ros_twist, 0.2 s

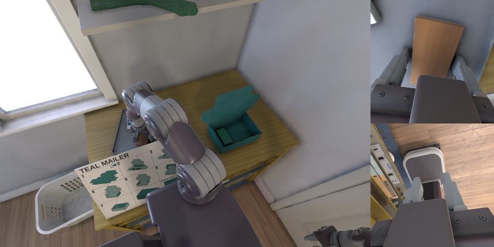R 394 -126 124, -7 0 -100, -1 -100 0, 38. L -70 611 16, 0 1 -100, 82 -57 0, 79. Base. Head 68 56. Camera -33 69 888, 21 52 -83, 93 -38 0

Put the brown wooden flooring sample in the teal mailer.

right_twist: {linear: {x: 0.000, y: 0.000, z: 0.000}, angular: {x: 0.00, y: 0.00, z: 0.00}}
right_gripper: {position: 0.038}
left_twist: {linear: {x: 0.000, y: 0.000, z: 0.000}, angular: {x: 0.00, y: 0.00, z: 0.00}}
left_gripper: {position: 0.063}
cmd_vel: {linear: {x: 0.000, y: 0.000}, angular: {z: 0.00}}
head: {pan: 0.00, tilt: 0.00}
